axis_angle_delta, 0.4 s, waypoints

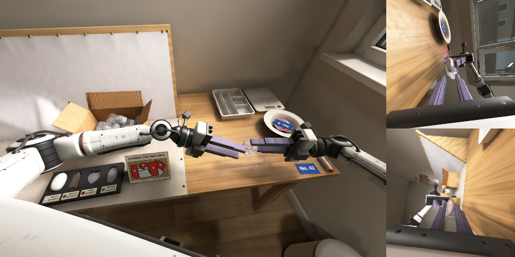R 483 -107 117, -16 98 -10, 2 -10 -99, 26. L 437 -56 125, 15 -94 -31, 5 -30 95, 30. Base. Head 15 48. Camera 146 21 530, 65 17 -74, 26 -97 0

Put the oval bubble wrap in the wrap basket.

right position: 0.0 0.0 0.0; rotation: 0.41 -0.15 -0.90 0.1; gripper: 0.0
left position: 0.1 -2.1 -0.2; rotation: 0.76 -0.51 0.39 0.1; gripper: 0.0
base: 0.0 0.0 0.0
